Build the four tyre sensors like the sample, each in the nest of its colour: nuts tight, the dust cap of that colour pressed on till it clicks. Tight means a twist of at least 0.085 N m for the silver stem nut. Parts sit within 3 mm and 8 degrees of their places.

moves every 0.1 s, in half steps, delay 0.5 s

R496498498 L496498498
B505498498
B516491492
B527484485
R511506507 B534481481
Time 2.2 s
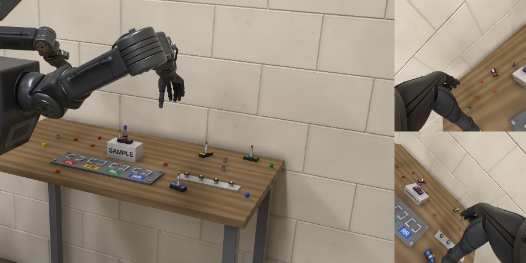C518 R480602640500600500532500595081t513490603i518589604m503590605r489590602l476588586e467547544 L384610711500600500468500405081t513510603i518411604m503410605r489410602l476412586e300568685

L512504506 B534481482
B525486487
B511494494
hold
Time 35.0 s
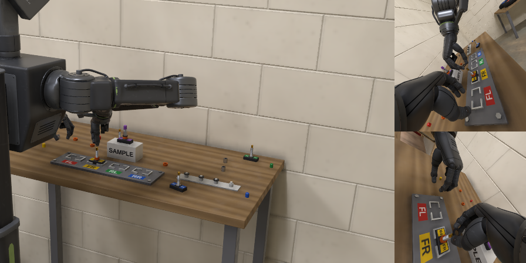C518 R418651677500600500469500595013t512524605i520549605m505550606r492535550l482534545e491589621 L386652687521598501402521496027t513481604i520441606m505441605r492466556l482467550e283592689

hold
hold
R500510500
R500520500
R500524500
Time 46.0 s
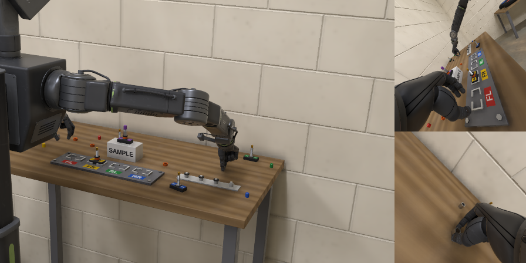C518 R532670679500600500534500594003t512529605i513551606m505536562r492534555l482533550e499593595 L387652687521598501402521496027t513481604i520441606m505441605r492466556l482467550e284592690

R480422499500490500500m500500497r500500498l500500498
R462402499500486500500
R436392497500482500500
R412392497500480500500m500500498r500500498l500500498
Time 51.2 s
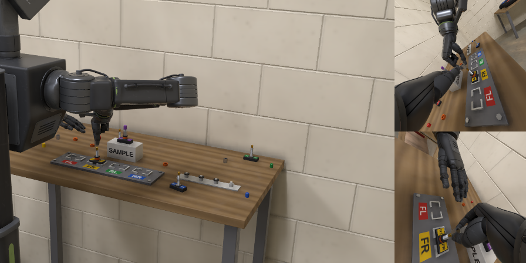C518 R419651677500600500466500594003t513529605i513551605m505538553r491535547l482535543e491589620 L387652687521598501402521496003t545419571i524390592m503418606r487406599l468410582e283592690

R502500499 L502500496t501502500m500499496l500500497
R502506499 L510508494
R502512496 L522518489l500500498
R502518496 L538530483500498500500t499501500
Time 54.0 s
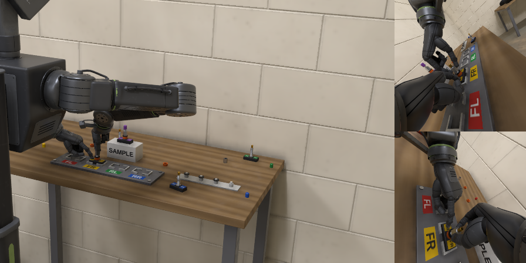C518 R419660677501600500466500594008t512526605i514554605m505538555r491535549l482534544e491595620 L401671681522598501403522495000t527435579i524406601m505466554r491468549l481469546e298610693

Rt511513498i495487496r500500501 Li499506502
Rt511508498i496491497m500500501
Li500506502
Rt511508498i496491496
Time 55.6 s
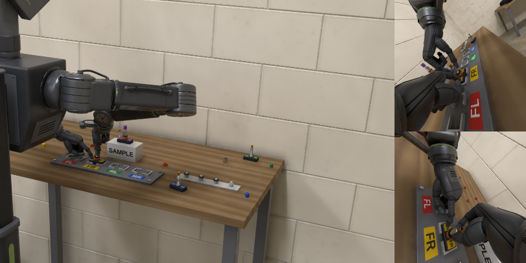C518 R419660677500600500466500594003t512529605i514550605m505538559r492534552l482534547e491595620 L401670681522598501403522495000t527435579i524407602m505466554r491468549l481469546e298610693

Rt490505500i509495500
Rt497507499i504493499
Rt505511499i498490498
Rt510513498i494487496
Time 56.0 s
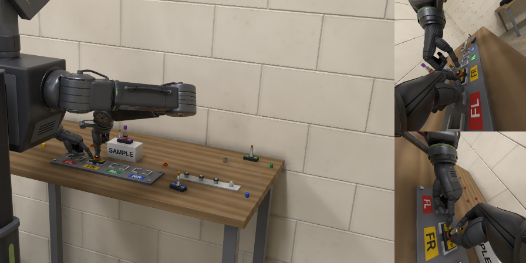C518 R419660677500600500466500594009t512525605i514555606m505538559r492534552l482534547e491595620 L401670681522598501403522495000t527435579i524407602m505466554r491468549l481469546e298610693

Rt511508499i494490497
hold
Rt510508498i496491496
Rt509510497
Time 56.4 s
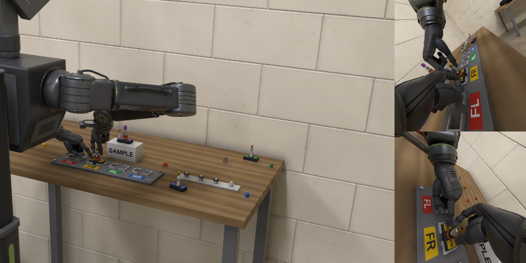C518 R419660677500600500466500594000t503531605i524549605m505538559r492534552l482534547e491595620 L401670681522598501403522495000t527435579i524407602m505466554r491468549l481469546e298610693

Rt509511496 Li499508502
Rt508512495i498489495
Rt508513495i498488495
Rt507514495
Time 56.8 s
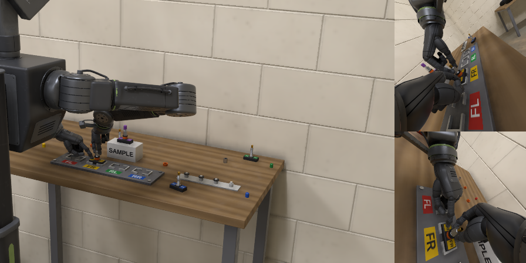C518 R419660677500600500466500594000t507531606i519549606m505538559r492534552l482534547e491595620 L401670681522598501403522495000t527435579i524407602m505466554r491468549l481469546e298610693

hold
Rt502500500i498500500
Rt501497500i498503500
Rt501496500i498505500
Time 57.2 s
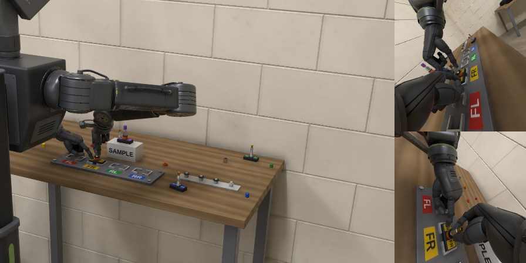C518 R419660677500600500466500594002t510530605i517550606m505538559r492534552l482534547e491595620 L401670681522598501403522495000t527435579i524408602m505466554r491468549l481469546e298610693

Rt499497499i500503499
Rt495499500i505501500
Rt490502500i509498500
Rt489505500i510496500
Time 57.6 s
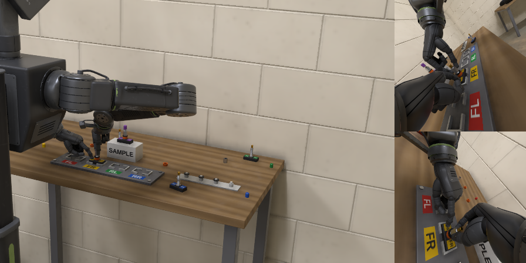C518 R419660677500600500466500594004t513528605i514551606m505538559r492534552l482534547e491595620 L401670681522598501403522495000t527435579i524408602m505466554r491468549l481469546e298610693

Rt494506500i506494500
Rt502509499i500492499
Rt508512498i495488497
Rt510513497i494487495
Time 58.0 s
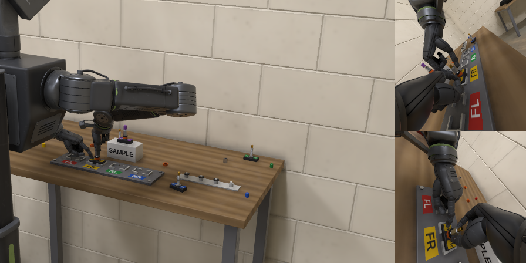C518 R419660677500600500466500594009t512525605i514555605m505538559r492534552l482534547e491595620 L401670681522598501403522495000t527435579i524408602m505466554r491468549l481469546e298610693

Rt511507499i496491497
Rt511507498 Li499508503
Ri496490496
Rt509510496
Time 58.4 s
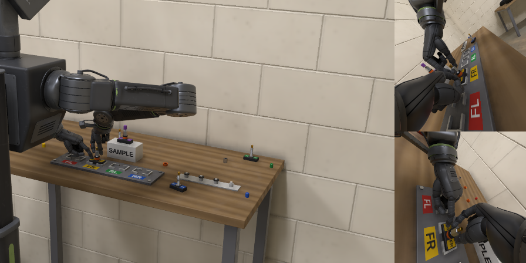C518 R419660677500600500466500594000t504532605i523548605m505538559r492534552l482534547e491595620 L401670681522598501403522495000t527435579i524408602m505466554r491468549l481469546e298610693

Rt509511496i496489495
Rt508513495
hold
Ri500487495
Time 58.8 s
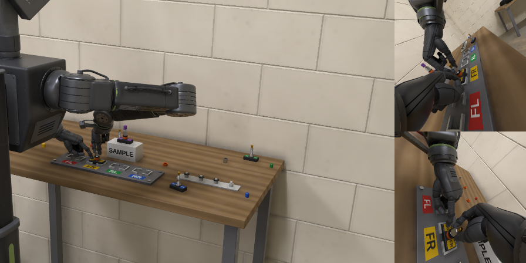C518 R419660677500600500466500594000t507532605i521549606m505538559r492534552l482534547e491595620 L401670681522598501403522495000t527435579i524408602m505466554r491468549l481469546e298610693

Rt506514495
Rt502499500i498502500
Rt502496500i498505500
Rt501496500
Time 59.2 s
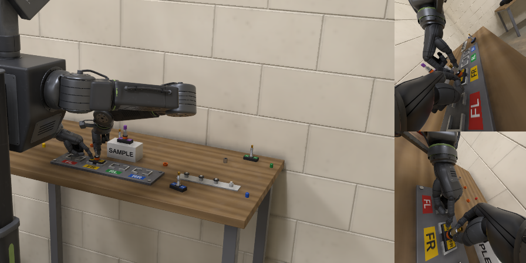C518 R419660677500600500466500594002t511529605i515550606m505538559r492534552l482534547e491595620 L401670681522598501403522495000t527435579i524408602m505466554r491468549l481469546e298610693

Rt497497500i503502500
Rt491500500i507499500
Rt489504500i510496500 Li500507502
Rt492506499i508495499
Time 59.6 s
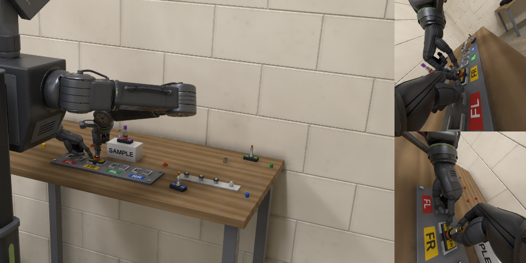C518 R419660677500600500466500594004t512528605i514552606m505538559r492534552l482534547e491595620 L401670681522598501403522495000t527435579i524408602m505466554r491468549l481469546e298610693

Rt498508499i502493499
Rt506511499i497490498
Rt510513498i495487496
Rt511508499i495490497
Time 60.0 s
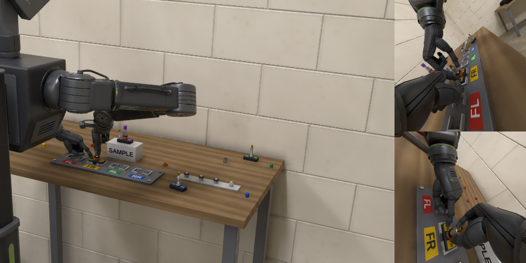C518 R419660677500600500466500594008t508525605i518554606m505538559r492534552l482534547e491595620 L401670681522598501403522495000t527435579i524408602m505466554r491468549l481469546e298610693

hold
Rt510507498
Rt509509497i496489496 Li499507503
Rt509511496i496489495
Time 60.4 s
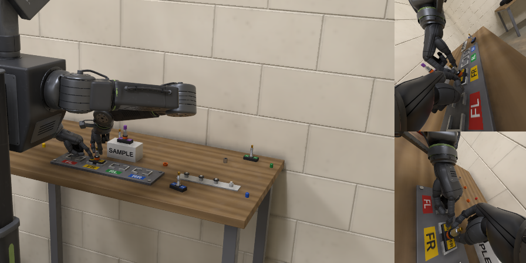C518 R419660677500600500466500594000t504533605i523548605m505538559r492534552l482534547e491595620 L401670681522598501403522495000t527435579i524408602m505466554r491468549l481469546e298610693

Ri497488495
Rt508513495i498488495 Li499507502
Li499506502
Rt507514495i500487495
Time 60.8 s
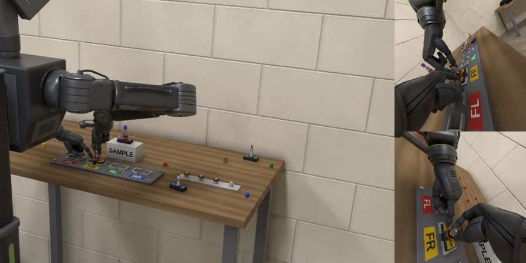C518 R419660677500600500466500594000t507531605i520549606m505538559r492534552l482534547e491595620 L401670681522598501403522495000t527435579i524408602m505466554r491468549l481469546e298610693

Rt502500500i499501500 Li499507502
Rt501497500i499504500
Rt501496500i500505500
Rt499497499i502503499
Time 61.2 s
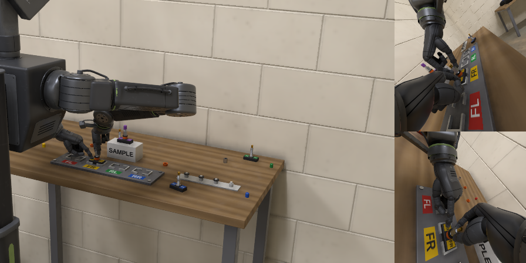C518 R419660677500600500466500594002t511529605i514550606m505538559r492534552l482534547e491595620 L401670681522597501403522495000t527435579i524408602m505466554r491468549l481469546e298610693

Rt493499500i506501500
Rt489503500i509497500
Rt489505500i509495500
Rt495507499i505494499
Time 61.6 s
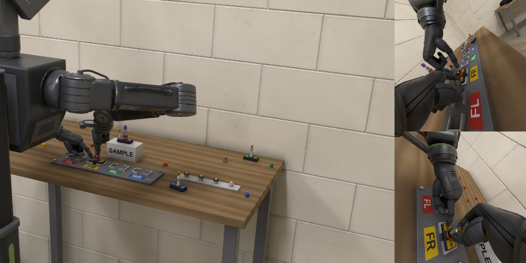C518 R419660677500600500466500594005t513527605i513552606m505538559r492534552l482534547e491595620 L401670681522598501403522495000t527435579i524408602m505466554r491468549l481469546e298610693

Rt503510499i499491498
Rt510512498i495488497
Rt510512498i494487496
Rt511507499i496491497
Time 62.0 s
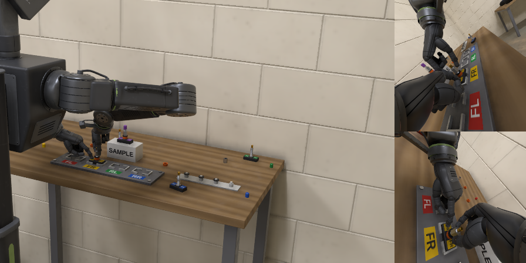C518 R419660677500600500466500594008t507525605i519554606m505538559r492534552l482534547e491595620 L401670681522598501403522495000t527435579i524408602m505466554r491468549l481469546e298610693

Ri496491496
Rt511508497
Rt510510496i496490495
Ri497489495
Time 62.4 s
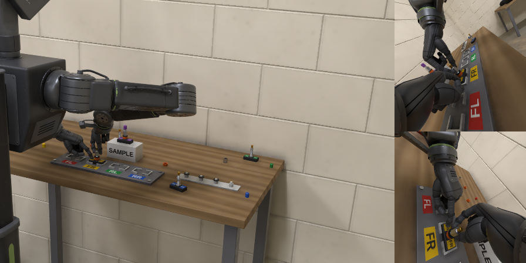C518 R419660677500600500466500594000t504533605i522547605m505538559r492534552l482534547e491595620 L401670681522598501403522495000t527435579i524408602m505466554r491468549l481469546e298610693

Rt508512495i497488495
Rt508513495
Rt507514495 Li499508502
hold
